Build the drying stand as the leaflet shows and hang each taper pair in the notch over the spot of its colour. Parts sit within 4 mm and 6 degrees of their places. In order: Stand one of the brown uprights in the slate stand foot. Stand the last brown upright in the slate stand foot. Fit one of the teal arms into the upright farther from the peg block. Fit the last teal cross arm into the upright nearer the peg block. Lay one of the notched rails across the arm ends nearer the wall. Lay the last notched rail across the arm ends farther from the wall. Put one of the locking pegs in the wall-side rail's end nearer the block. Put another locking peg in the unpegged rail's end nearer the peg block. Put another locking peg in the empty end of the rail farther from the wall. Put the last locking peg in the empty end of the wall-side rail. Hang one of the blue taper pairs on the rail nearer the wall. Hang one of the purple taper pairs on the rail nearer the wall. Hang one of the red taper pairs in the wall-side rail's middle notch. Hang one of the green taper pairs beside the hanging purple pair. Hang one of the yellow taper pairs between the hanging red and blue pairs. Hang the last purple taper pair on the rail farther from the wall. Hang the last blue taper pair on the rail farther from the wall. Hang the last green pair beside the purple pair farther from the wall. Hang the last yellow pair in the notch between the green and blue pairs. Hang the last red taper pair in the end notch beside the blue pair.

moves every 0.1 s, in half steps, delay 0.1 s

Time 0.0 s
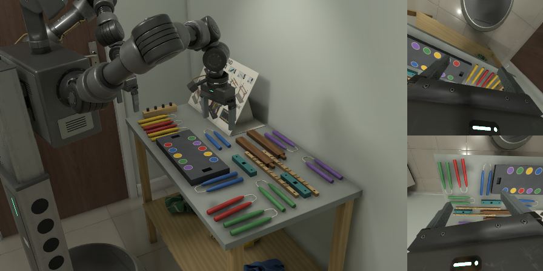C528 R500647548500600500435500576110e464564499 L414665625500600500435500576110e392569677

hold
L497500505500498500500
L497502509500496500500
L490504524500490500500
L483504543500482500500
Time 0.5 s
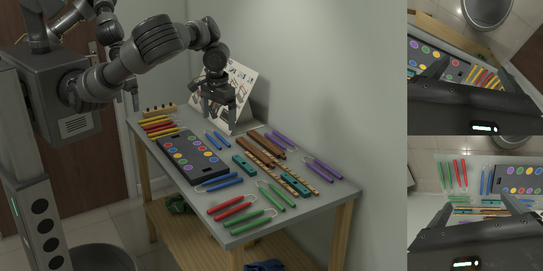C528 R500647548500600500435500576110e464564499 L414665626500600500433500574110e392569678

L476506568500468500500
L467510591500452500460
L461512601500444500460
L461514601500438500460
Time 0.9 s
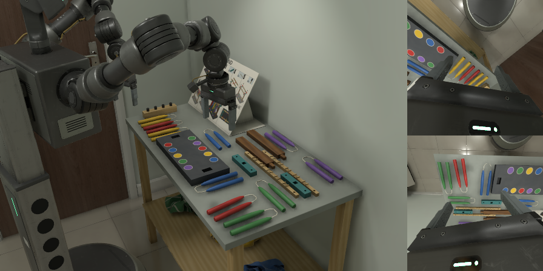C528 R500647548500600500435500576110e464564499 L408667643500600500415500552089e386571691

L463514599500436500464e436510578
L465512594500436500500
L465512592501434502500
L466514589501434502500
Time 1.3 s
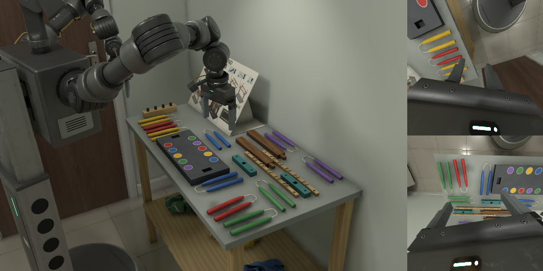C528 R500647548500600500435500576110e464564499 L401670664500600499400500506046e372574709

L466514589502434499500
L465514592502434499500
L465516592500434500500e420520547
L463516592500434500500e420518539
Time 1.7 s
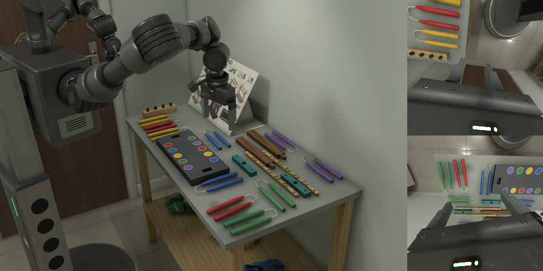C528 R500647548500600500435500576110e464564499 L393673684500600500410500456046e356579723

L464514590502440499500
L469514584502448499500
L474512568501460502500
L481508547501474502500
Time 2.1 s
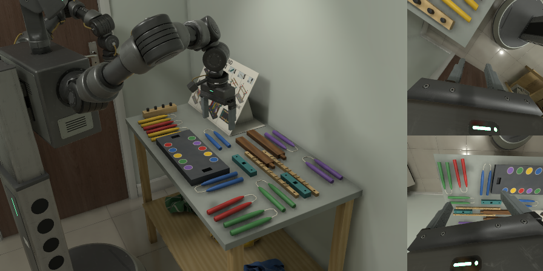C528 R500647548500600500435500576110e464564499 L386676703500600500437500423046e339584731

L490504528502484499500
L494502516502490499500
L498500507500494500500
hold
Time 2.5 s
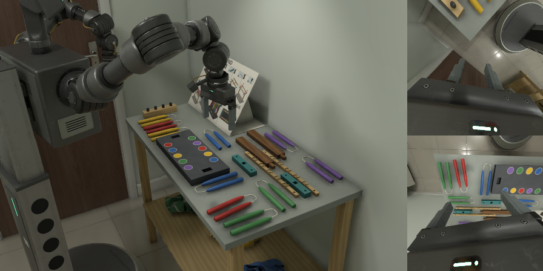C528 R500647548500600500435500576110e464564499 L384677709500600500446500416046e333586733

L500500500
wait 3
R499500498
R497500497502500501500
R496500495
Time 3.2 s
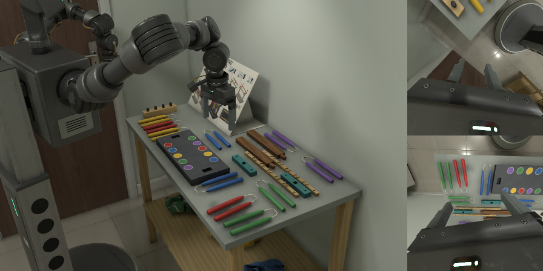C528 R500647548500600500435500576110e464564499 L384677709500600500447500415046e333586733

R497500490504500501500
R497500489507500502500
R495500489507500502500e489510476
R492502488509502502500e486510475
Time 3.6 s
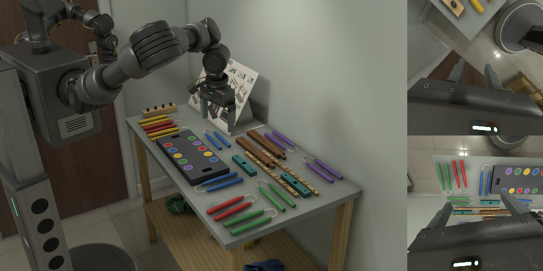C528 R499647546498600504435496576110e463567495 L384677709500600500447500415046e333586733

R490504488509500503500
R490504488512498505500
R491506490514498504500
R489510491514498504500e487532464
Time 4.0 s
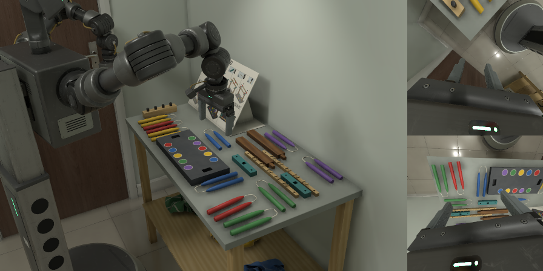C528 R497648543496599512435488575110e460571488 L384677709500600500447500415046e333586733

R486512494514496506500e488532466
R483512499516494506500e490540466
R483514505518494505500e492546467
R482516510521492506500e495550470
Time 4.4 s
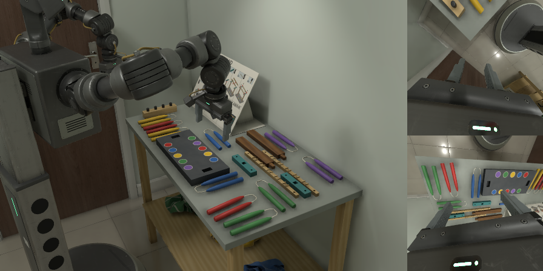C528 R494651542492597524433477570110e458579480 L384677709500600500447500415046e332586733

R482516516521488506500e500554473
R480514523521486506500e507558481
R479514529523484506500e507560483
R477512536525482505500e509562487
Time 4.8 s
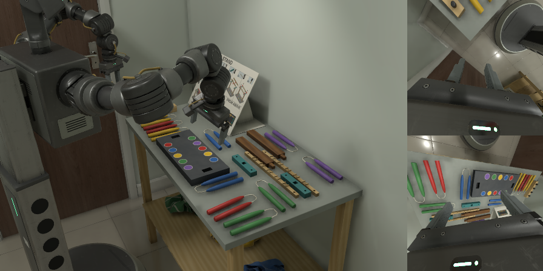C528 R490654546485591539428463559110e458591475 L384677709500600500447500415046e333586733

R477510542525480505500e516562497
R475508549524476503500e523564506
R475502556523474501500e527558513
R474498560523472501500e531552520
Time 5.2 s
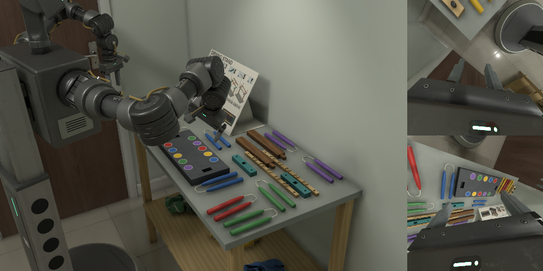C528 R485656556475582551421452538110e461604473 L384677709500600500447500415046e333586733

R473492562523470499500e536544529
R471488563522466498500
R469482565520464496500
R469478564517464495500e543524548
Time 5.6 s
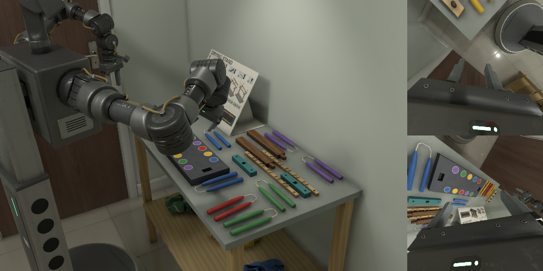C528 R479654570462573557415449510110e469615479 L384677709500600500447500415046e333586733

R468474562519462492500e542510550
R466468560517460489500e541496554
R464466555513462488500e541488559
R465464550512462486500e536478558
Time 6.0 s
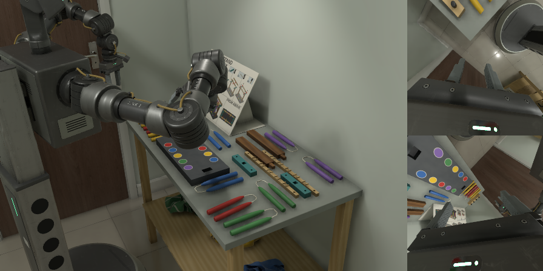C528 R472648584451570553413455478110e478617490 L384677709500600500447500415046e333586733

R465464544510462484500e532468559
R466462539507462483500e532458557
R468464533505464482500e523446556
R470464526502466479500e517438556
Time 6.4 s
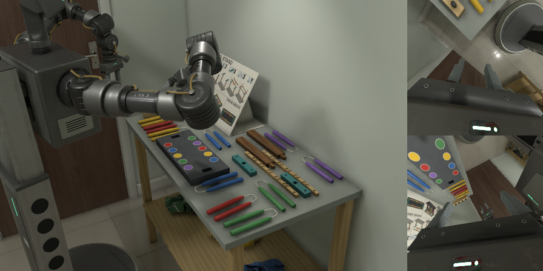C528 R465640593446573542419468451110e486611503 L384677709500600500447500415046e333586733

R472464519500468479500e510436549
R475464514499470477500e503432545
R480466510498472478500e495424539
R483466505495474476500e488418535
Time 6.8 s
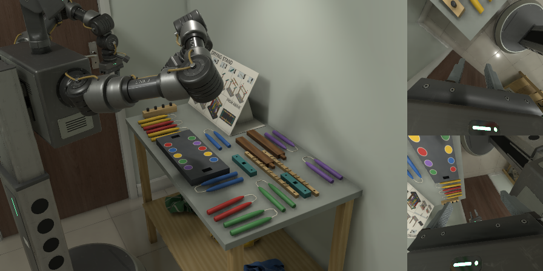C528 R459633597451582529428481433110e489596514 L384677709500600500447500415046e333586733

R486466502495478476500e482422530
R489468497495480476500e476424524
R492468494493482477500e468422520
R495468491493484477500e463424515
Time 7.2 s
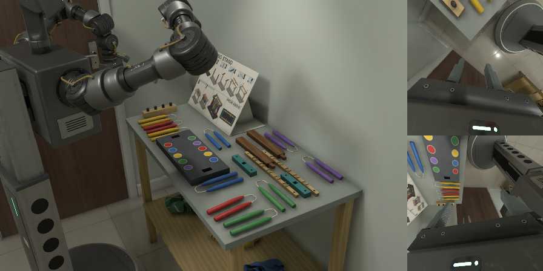C528 R457626597462591518438490422110e485579521 L384677709500600500447500415046e333586733

R497470489493488477500e462430511
R496472487492490479500e459434508
R498472486492492481500e456438505
R500472485492494481500e454444501
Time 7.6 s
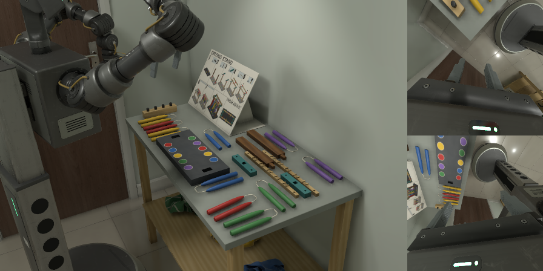C528 R456619595476597510444495417110e476563524 L384677709500600500447500415046e333586733

R501472483492494481500e456448501
R501474483493496483500e458454498
R502476485495498485500e457460496
R502480485496498487500e458464494
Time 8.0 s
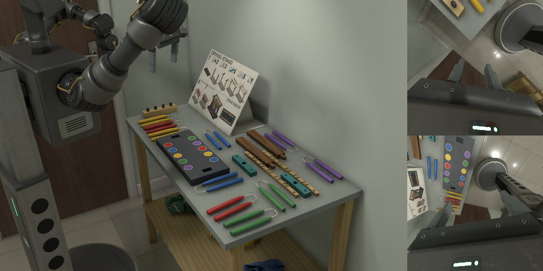C528 R456613591488599504447497415110e467552524 L384677709500600500447500415046e333586733

R502482485495498489500e463470494
R502482487495500491500e470474497
R501484489498500492500e474480495
R500488492498500492500e476484497
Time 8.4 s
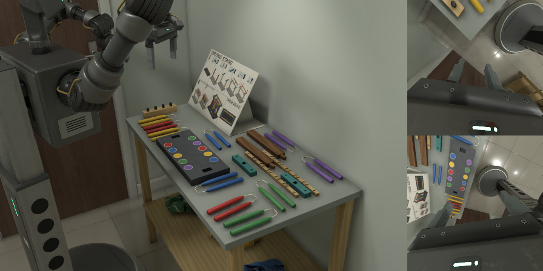C528 R456609588496600501447499415110e459545523 L384677709500600500447500415046e333586733

R500492494e480488497
R501494496499500496500
R501496498 L500500500
hold
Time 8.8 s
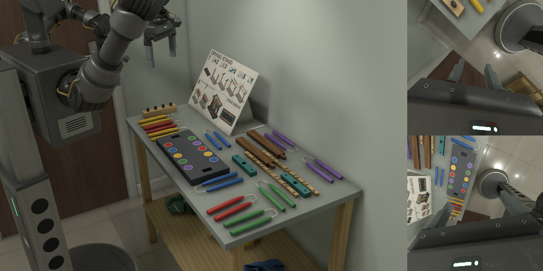C528 R456608587500600500447500415110e455543522 L384677709500600500447500415046e333586733

hold
hold
B500500497
B500500491
B500500481
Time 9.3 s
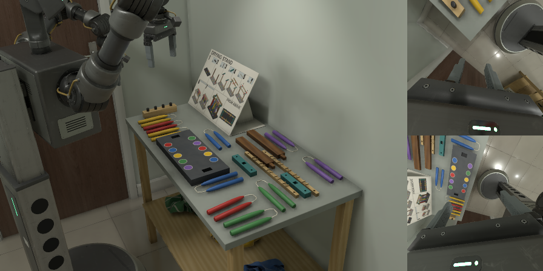C528 R456607586500600500447500415110e454542522 L385677709500600500446500416046e333586733

B500500472
R501500496 B500500462
R501500496500502500500 L503500497 B500500454
B500500447
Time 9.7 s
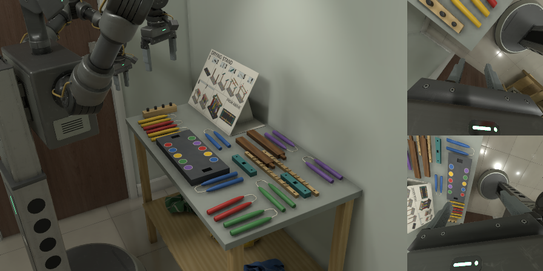C528 R456607576500600500439500421110e449542513 L396678705500600500439500421046e345586734

R499500498 B500500441
L500498500500502500500 B500500435
R499500498 B500500429
B500500425
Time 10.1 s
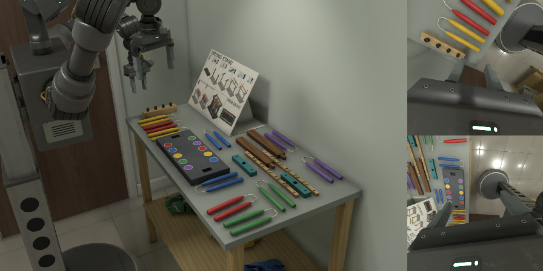C528 R452607555500600500425500434110e435542496 L418677693500600500424500435046e372586732

L501500498 B500500423
B500500420
B500500420
B500500420
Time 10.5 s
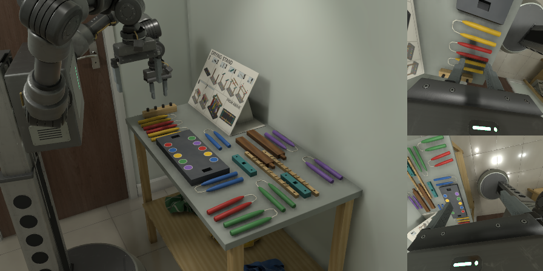C528 R443608530500600500411500454110e411543478 L442678673500600500411500454046e406586721

B500500421
B500500423
B500500427
B500500432
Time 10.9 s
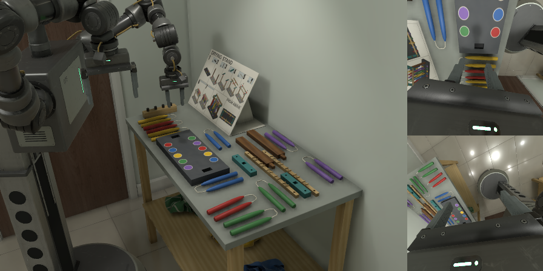C528 R427608509500600500403500476110e384543465 L461678647500600500403500477046e437586703

L499500502 B500500436
B500500443
B500500451
B500500459
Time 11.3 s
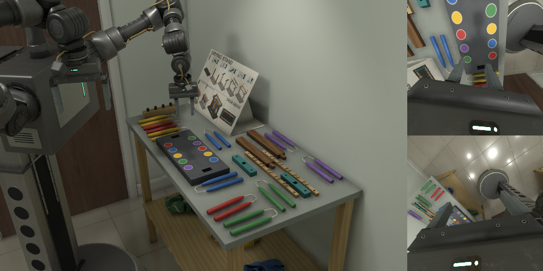C528 R411608495500600500400500495110e360543460 L470677625500600500400500495046e458586683

B500500467
L499500502 B500500476
B500500485
R503500503 L501500504500498500500
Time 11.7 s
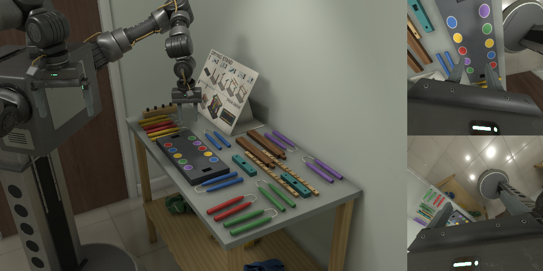C528 R403608490500600500400500504110e347543459 L473677614500600500400500505046e468586671

B506500499
L501500502 B517500500
B530500500
B541500500
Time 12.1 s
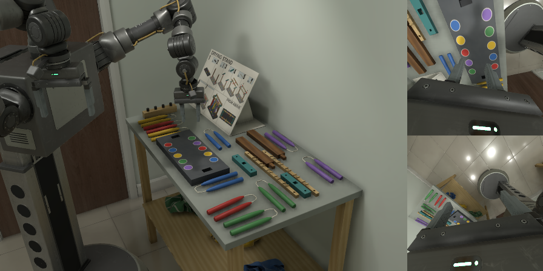C528 R406607489501600499400501505110e349542459 L477677612500600500400500504046e472586669

B551500500
B556500500
B560500500
B564500499
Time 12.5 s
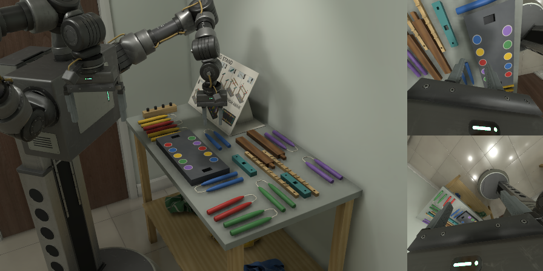C528 R429608480500600500400500505110e368542451 L500678604500600500400500504046e492586662

B564500499
B560500499
B554500500
B547500500
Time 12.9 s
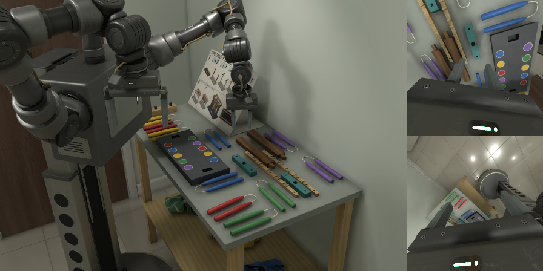C528 R455608471500600500400500505110e394542442 L526678594499600500400499505046e518586652

B537500500
B526500500
B513500500
B504500503
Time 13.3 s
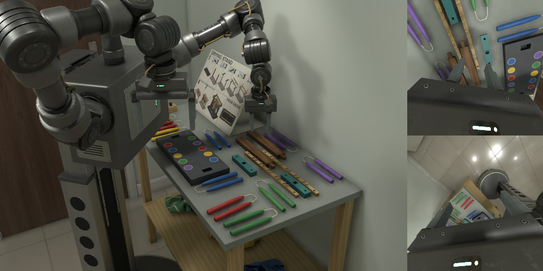C528 R469608466500600500400500505110e410542436 L540678589499600500400499505046e534586646

R490496503 B500500513
B499500529
R503500503500498500500 L501500504 B499500544
B500500555
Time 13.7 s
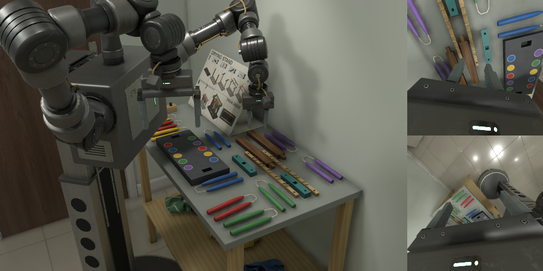C528 R473607469500600500400500499110e416542436 L536677597500600500400500499046e531586651

L501502504 B501500564
B500500569
B500500571
R496498501 B500500570
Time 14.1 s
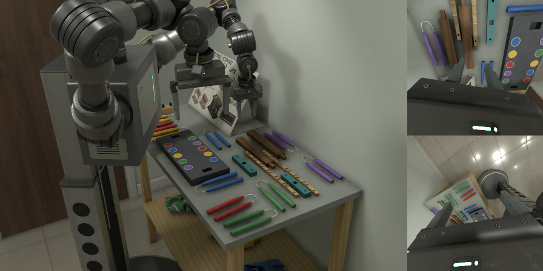C528 R491608484500600500402500479110e439542439 L528678621500600500402500479046e512586672

B500500566
B500500559
B500500549
B500500536
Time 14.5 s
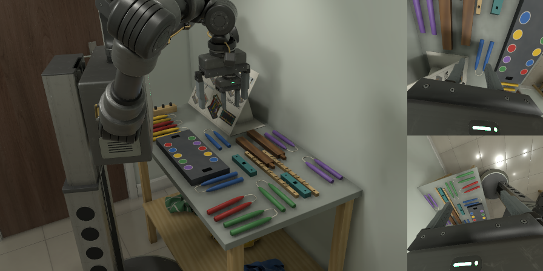C528 R504607501500600500408500460110e463542447 L514678642500600500408500461046e488586690

R499500496 B500500521
R498500494 L501500498
L503500495
hold
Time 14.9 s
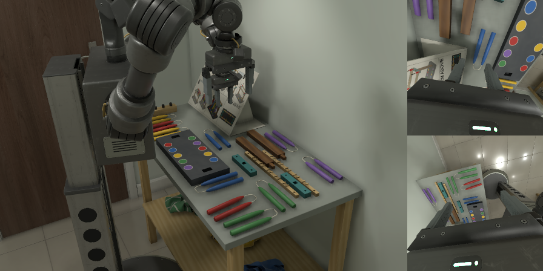C528 R507607505500600500411500455110e471542451 L509678648500600500410500456046e478586695

hold
hold
R500502506
R502510512
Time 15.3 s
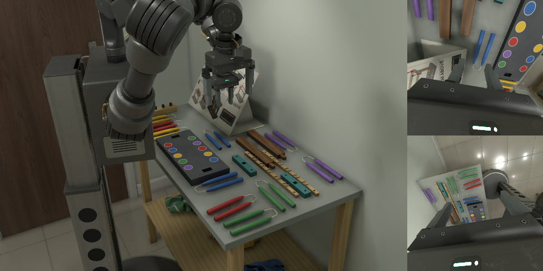C528 R507607505500600500410500456110e471542451 L510678647500600500410500456046e479586695

R506520525502500501500
R509532545
R515550573505500503500
R519564599510500505460
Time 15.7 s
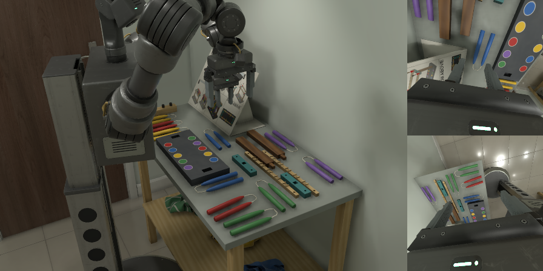C528 R508613513500600501410500456110e476543454 L510677647500600500410500456046e479586695

R522570615512500507460e585522560
R523570618515500508460e583526569
R523570620519500507460e584536571
R522568623519500509473e582544572
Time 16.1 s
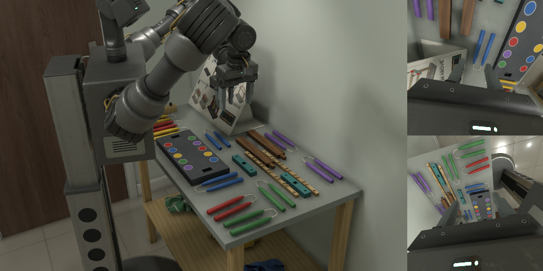C528 R513628537494599510411499455071e494548467 L510678647500600500410500456046e479586695

R522568623521500508500e576552573
R520568623522502510500e572560572
R520566623522502510500e567564572
R520566623524500510500e562570573
